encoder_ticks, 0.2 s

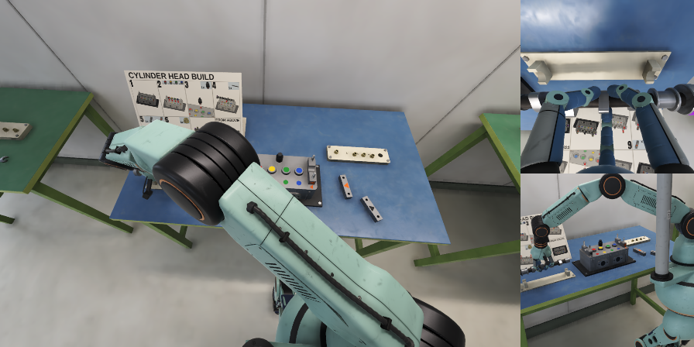R joints -60 56 66 -31 49 19, 379 559 93, 32 0 -95, 49 86 16, 23, tips 0 -20 144, 12 1 148, -23 12 146. Torso joints 283. Base. Camera 38 216 736, 49 3 -87, 7 -100 0
1364,2689,2797,1701,2601,2270,23,0,-20,144,12,1,148,-23,12,146,283,0,0,2048

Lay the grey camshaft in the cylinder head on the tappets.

1370,2604,2866,1707,2614,2255,8,0,-1,134,-24,-12,119,8,-4,126,283,0,0,2048
